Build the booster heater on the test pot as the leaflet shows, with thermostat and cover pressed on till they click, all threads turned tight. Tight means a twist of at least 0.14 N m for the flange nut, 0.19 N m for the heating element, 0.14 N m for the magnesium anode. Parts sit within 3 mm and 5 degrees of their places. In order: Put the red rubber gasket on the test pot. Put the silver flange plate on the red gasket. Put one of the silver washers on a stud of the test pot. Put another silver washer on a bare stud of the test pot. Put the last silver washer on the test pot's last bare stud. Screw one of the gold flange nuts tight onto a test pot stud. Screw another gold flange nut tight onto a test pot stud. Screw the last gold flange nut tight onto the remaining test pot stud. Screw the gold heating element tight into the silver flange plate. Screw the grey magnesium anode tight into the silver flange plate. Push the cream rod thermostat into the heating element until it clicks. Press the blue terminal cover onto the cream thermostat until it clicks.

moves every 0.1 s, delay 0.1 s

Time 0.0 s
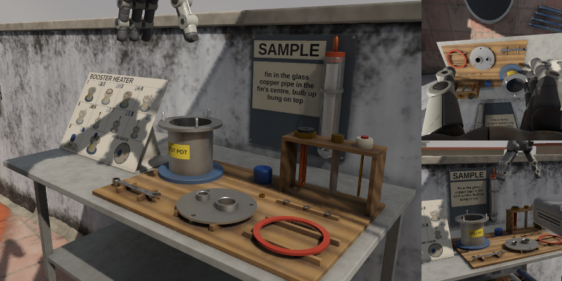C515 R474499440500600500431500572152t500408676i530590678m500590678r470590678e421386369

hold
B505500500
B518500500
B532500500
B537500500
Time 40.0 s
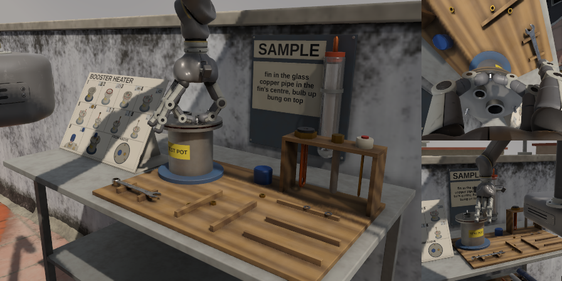C515 R489555490500600500404500473007t500482658i530601673m500512660r470610669e472419419

Rt500502499m500497499r500501500
Rt500500499m500499500
Rt500498500m500502500
Rt500497500m500503500r500499501
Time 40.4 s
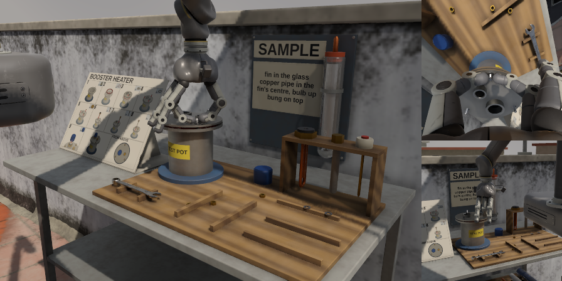C515 R489554490500600500404500473007t500481658i530601673m500512660r470609669e472419419

Rt500496500m500505500r500497502
Rt500492500i500508496m500510500r500505497
Rt500495500i500515490r500511492
Ri500516489r500511491
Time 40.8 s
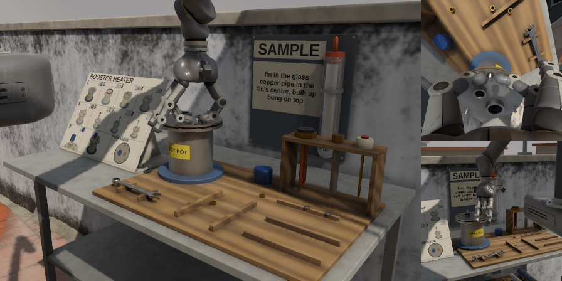C515 R489554490500600500404500473023t500475658i530609669m500521660r470613666e472419419

Ri500514490r500509492
Ri500510493r500507494
Ri500506495
hold
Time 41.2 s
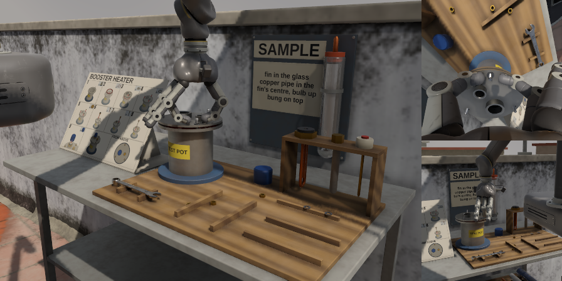C515 R489554490500600500404500473026t500474658i530623658m500523661r470624658e472419419

R502493499t500501500i500502498r500501499
R504480497
R515482489500501500500
R533500477500502500500
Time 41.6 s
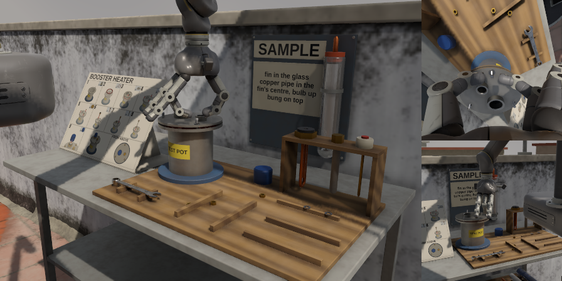C515 R492549488500600500404500473025t500475658i530623659m500523661r470625657e471415415

R545516469500506500500
R548523467500511500500
R546524468500516500500
R544525469500518500500
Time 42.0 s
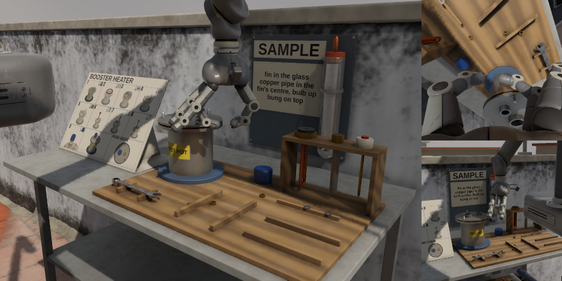C515 R513557474500600500401500489025t500475658i530623659m500523661r470625657e481420410

R545527469500519500500
R545528469501520500500
R545529470501522499500
R544529470500523499500
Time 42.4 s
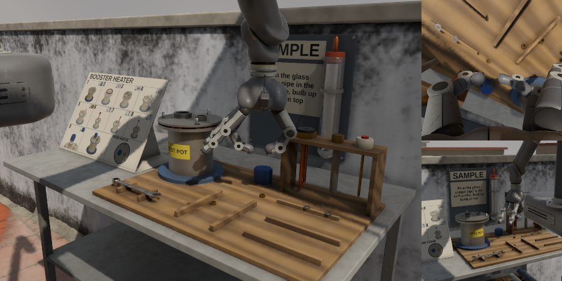C515 R533570460500600500402500520025t500475658i530623659m500523661r470625657e491429406

R542530471500524500500e518526497
R541532472500525499500e518529498
R533529477500522499500e515527498
R522523485500518499500e510521500
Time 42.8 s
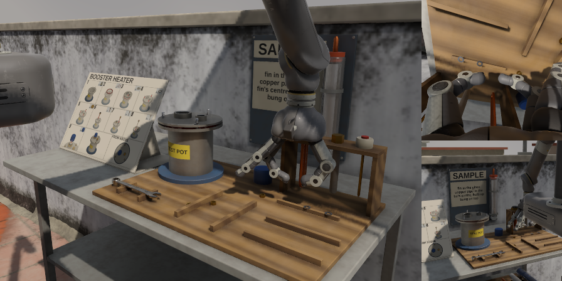C515 R550584448499600500416499554025t500475658i530623659m500523661r470625657e499442404

R511515493500512499500
R504506498500505499500
R500501499500501499500
hold
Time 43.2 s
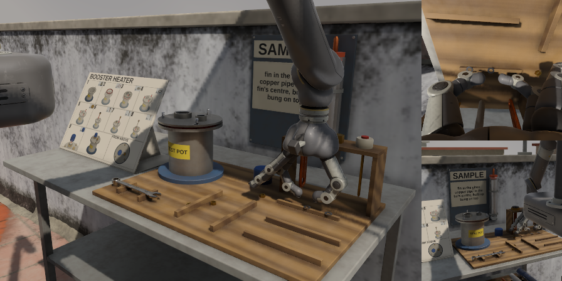C515 R553588446500600500423500563025t500475658i530623659m500523661r470625657e501446405

hold
hold
R500506500
R500511500
